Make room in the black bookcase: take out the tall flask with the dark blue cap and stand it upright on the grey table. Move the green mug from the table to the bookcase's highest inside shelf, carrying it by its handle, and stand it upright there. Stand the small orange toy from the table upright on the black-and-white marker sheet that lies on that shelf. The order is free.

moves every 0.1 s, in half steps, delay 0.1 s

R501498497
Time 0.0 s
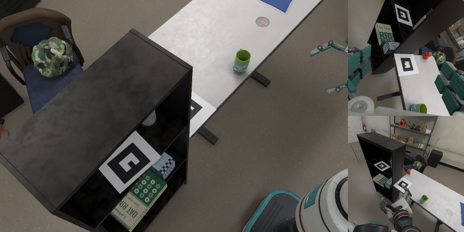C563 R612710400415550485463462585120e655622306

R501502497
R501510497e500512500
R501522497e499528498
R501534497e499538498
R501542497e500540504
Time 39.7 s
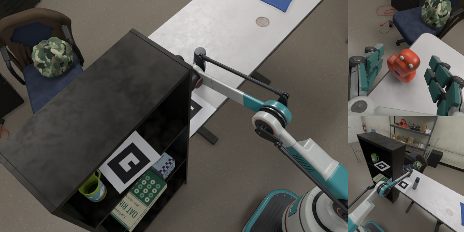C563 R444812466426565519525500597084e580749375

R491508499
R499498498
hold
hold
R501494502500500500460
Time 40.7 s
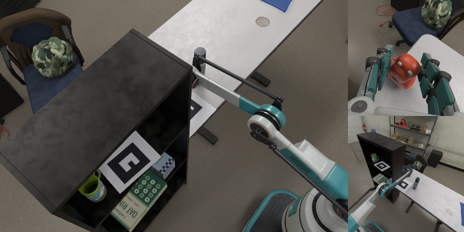C563 R441813467426565519525500597050e579754375

R502478499500500500490
R504462498500500500490
R509454494
R515456494
R511472495
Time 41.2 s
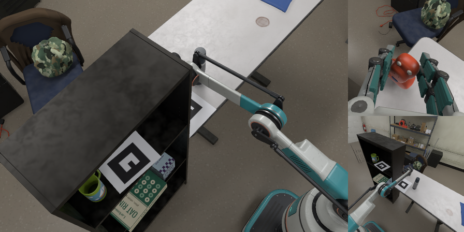C563 R442807466426565519525500597050e579750375

hold
hold
hold
hold
hold
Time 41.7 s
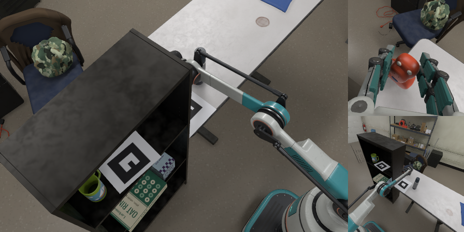C563 R443804466426565519525500597050e580746374

hold
R519476492
R536452483500498500500
R559440470
R573442462499496498500
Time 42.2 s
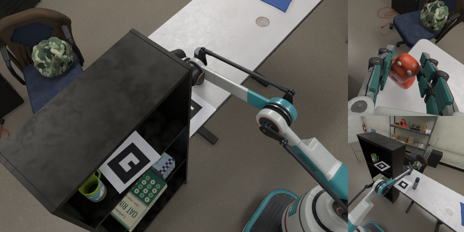C563 R450796462426565519524500597050e586730371

R583450455
R588458451499496498500
R588462447499496498500
R588466445498496496500
R587468443
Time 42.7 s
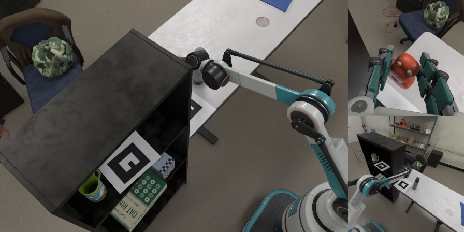C563 R474785448426565516521499598050e602702359

R584468442499496498500
R585468439
R585470437500496500500
R584472436
R582472436499496498500
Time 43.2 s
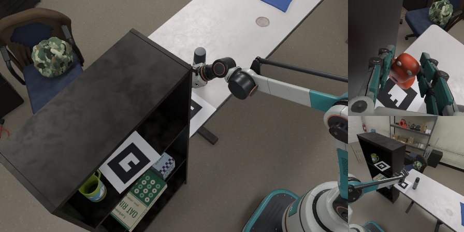C563 R498777431426565515519499598050e620685345

R581472434
R581472433497496499500
R578472432
R575474429499496498500
R566474419499494498500
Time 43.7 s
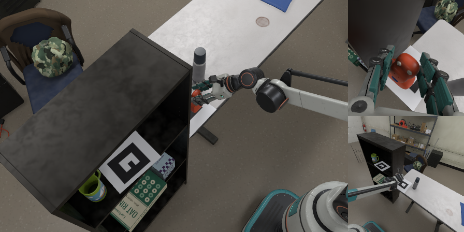C563 R520770412426566512516500599050e638675327

R554472411500494500500
R532472405500492500500
R509472401500490500500
R480470402498490501500
R456470408499488503500
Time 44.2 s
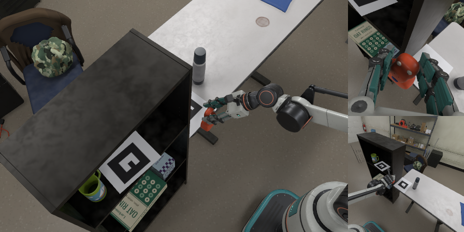C563 R526763386426566507509499600050e654672310

R437470420499488503500
R423470434499488503500
R413474445499490503500
R406476454499490503500
R402480460499490503500
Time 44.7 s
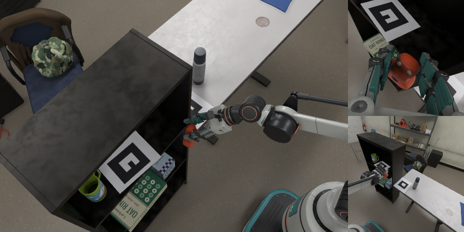C563 R504756368425566499499500600050e648672312

R400484465500492504500
R400488467500494504500
R398492468499494503500
R397492471500492500500
R397492471501494502500
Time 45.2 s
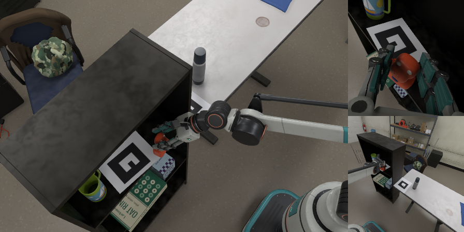C563 R475754358424565494492500600050e629676319

R399496470499494503500
R402504471499494503500
R418512479
R438520484500498500500
R465522493500498500500
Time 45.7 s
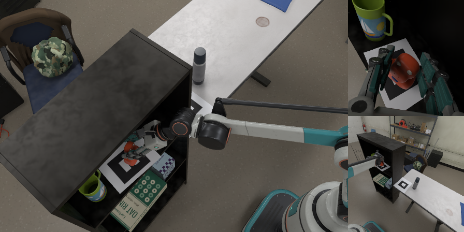C563 R451757351425565491488500599050e610683322

R484524498
R497524499
R502522499
R503512501
R503506501
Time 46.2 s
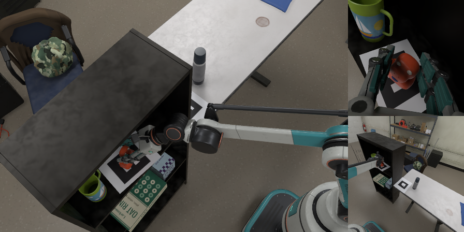C563 R449763350424564491488500599050e606685323

hold
hold
R500506500500498500535
hold
R500506500499500498500
hold
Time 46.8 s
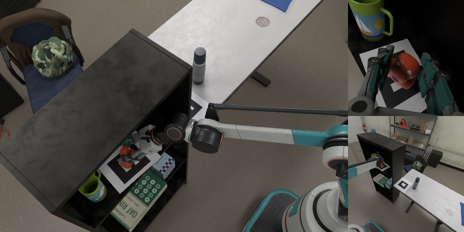C563 R449764350424564490487500599058e606686323

hold
hold
R512488502
R528476504
R542466502
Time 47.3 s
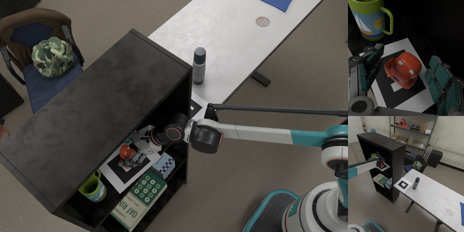C563 R450763351424565490487500599085e608684323

R551464499
R559472487
R569484468
R574496453
R573504446
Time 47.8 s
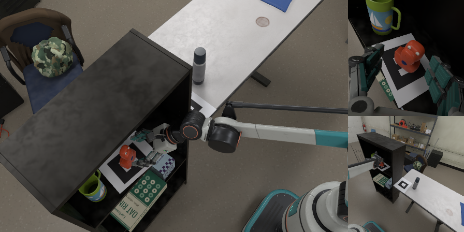C563 R466757346424565490487500599085e624677318

R563508453
R548508465
R530506477
hold
hold
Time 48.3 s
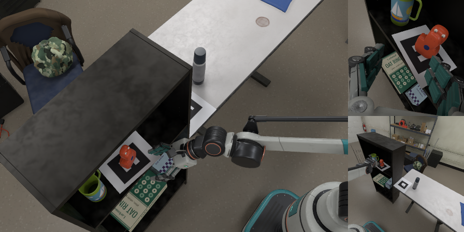C563 R478759336424564491487500599085e634674314

R503496501
R504496500
hold
hold
R504496500
hold
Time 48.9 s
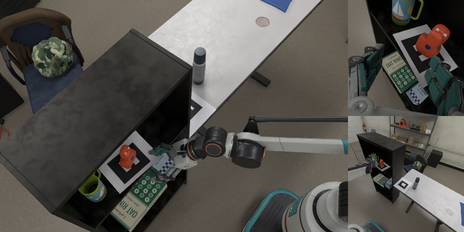C563 R478759336424565490487500599085e634674314

R504496500
hold
hold
hold
hold
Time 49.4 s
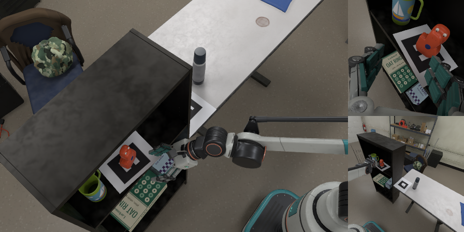C563 R479759336424565490487500599085e634674314

hold
hold
hold
hold
hold
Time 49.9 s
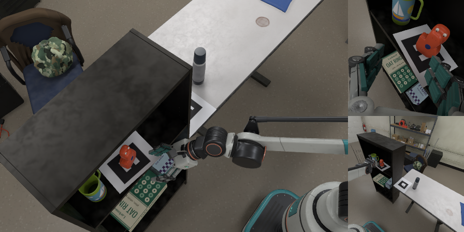C563 R479759336424565490487500599085e634674314

done
